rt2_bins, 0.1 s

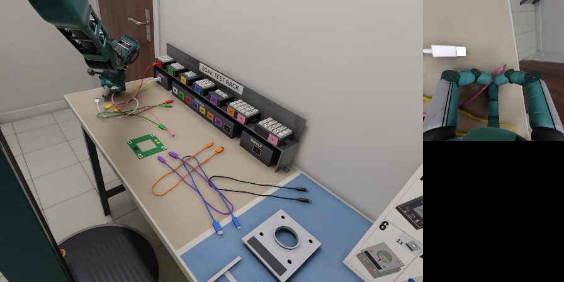R 317 440 7, -16 51 -84, 71 65 27, 6, tips 0 -13 136, 8 5 135, -10 6 135. Base. Camera -30 -603 554, 56 57 -60, 76 -64 9

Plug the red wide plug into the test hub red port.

0 128 128 128 128 128 128 226 128 128 128 128 128 128 128 128 128 128 128 128
